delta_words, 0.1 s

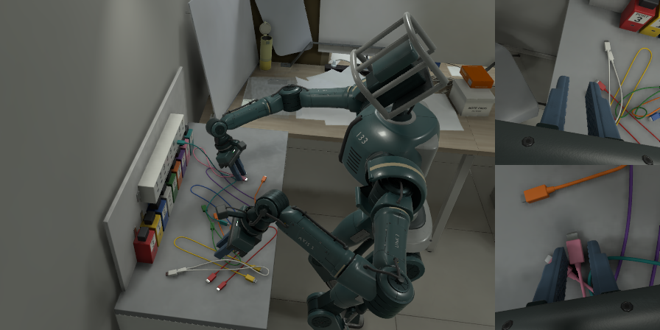R -5 1152 1282, 42 89 -18, -40 1 -91, 24. L -50 914 740, -56 82 7, 13 0 99, 20. Base. Camera 1175, 1 65 76, 100 -2 0

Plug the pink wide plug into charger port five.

R down 3 away 1 tipaway 0 open 6 L away 1 B500500500
